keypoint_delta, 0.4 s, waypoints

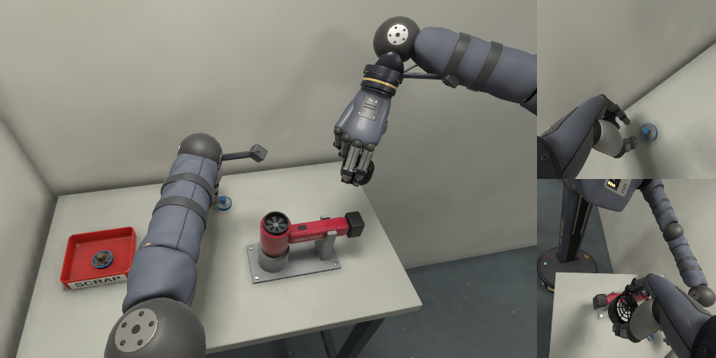R 183 444 450, 0 100 0, -47 0 -88, 50, tips 16 14 125, 24 79 126, 6 80 125, -10 43 56, -22 41 51. L -103 589 523, 0 100 0, 18 0 -98, 12, tips 15 -27 124, 16 -66 125, 6 -43 74, -10 -40 66, -21 -39 59. Base. Camera 658, 3 73 68, 100 -4 0

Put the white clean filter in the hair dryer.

R500500500493500487507500513t501524495i499489499m500488497r500500500l500500500 L515537503500500506502500497t501500500i500500500m500500500r500500499l500500500 B500500500
